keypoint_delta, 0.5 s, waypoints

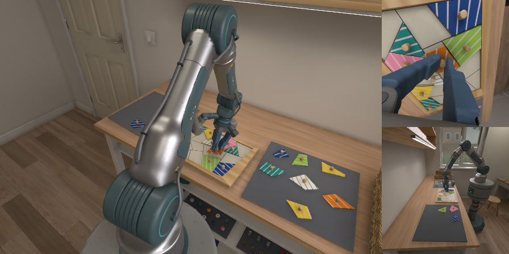R 104 693 727, -16 99 -6, -93 -17 -33, 12. Base. Camera 1580, 0 62 78, 100 1 0

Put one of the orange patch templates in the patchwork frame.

R504520498497499498505501501 B500500500
